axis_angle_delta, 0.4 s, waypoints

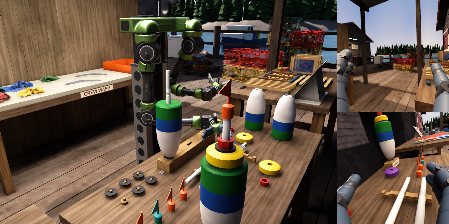R 523 -237 178, 41 -91 3, -90 -41 -14, 111, tips 0 -64 147, 12 64 148, -12 64 148. L 178 441 311, -39 84 38, 88 46 -12, 126, tips 0 75 145, 12 -74 147, -12 -74 147. Base. Camera 1047 -1289 726, -58 74 -34, 79 61 -1

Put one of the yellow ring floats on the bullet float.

right position: 6.9 4.5 -3.3; rotation: 0.05 0.11 0.99 33.8; gripper: 11.7; thumb: 0.0 -0.4 -0.1; index: 0.0 0.3 -0.1; middle: 0.0 0.3 -0.1
left position: 0.0 0.0 0.0; rotation: -0.32 0.94 -0.11 0.1
base: 0.0 0.0 0.0
